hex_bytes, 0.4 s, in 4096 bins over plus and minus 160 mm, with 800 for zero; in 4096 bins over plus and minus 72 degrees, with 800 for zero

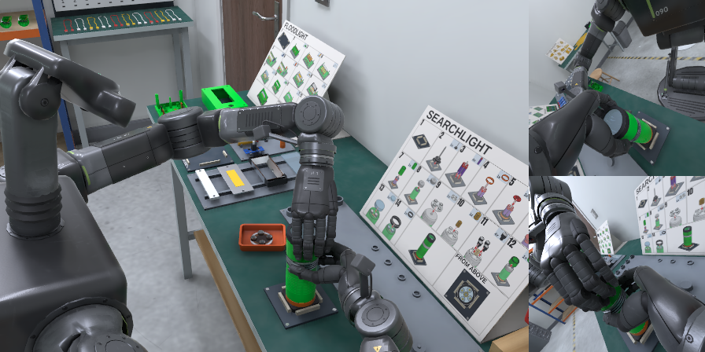R 72 622 709, -80 25 54, 56 -1 83, 50, tips 17 15 125, 22 81 125, 5 79 125, -12 78 122, -28 76 109. L 68 580 713, 1 100 -1, 14 1 99, 55, tips 14 -11 125, 21 -82 126, 4 -81 126, -13 -75 122, -28 -76 109. Base. Camera 1533, 0 53 85, 100 0 0

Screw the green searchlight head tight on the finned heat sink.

8037FF804800800800A047F38018008008008008008008008008008008008008008058027FF8008008005628088607F97FE7B78007FF7C280180079180080A7B3800800800800
